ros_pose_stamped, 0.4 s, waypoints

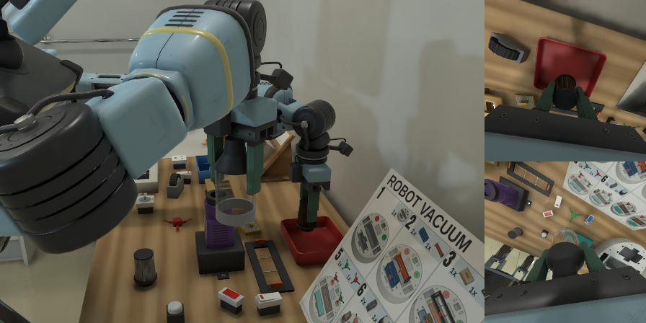R 494 -175 1080, 1 0 -100, 73 -69 1, 57. L 668 115 871, 0 0 -100, 13 -99 0, 38. Base. Camera 464 -790 1351, 6 93 -37, 100 -6 0
right_pose: {position: {x: 0.4938, y: -0.1749, z: 1.0799}, orientation: {x: 0.919, y: 0.395, z: 0.004, w: 0.003}}
right_gripper: {position: 0.0574}
left_pose: {position: {x: 0.6681, y: 0.1150, z: 0.8714}, orientation: {x: 0.998, y: 0.065, z: 0.000, w: 0.000}}
left_gripper: {position: 0.0378}
base: {forward: 0.0000, left: 0.0000, turn_left: 0.000}

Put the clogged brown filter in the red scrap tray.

right_pose: {position: {x: 0.4937, y: -0.1748, z: 1.0801}, orientation: {x: 0.919, y: 0.395, z: 0.004, w: 0.003}}
right_gripper: {position: 0.0476}
left_pose: {position: {x: 0.6681, y: 0.1153, z: 0.8366}, orientation: {x: 0.998, y: 0.065, z: 0.001, w: 0.001}}
left_gripper: {position: 0.0000}
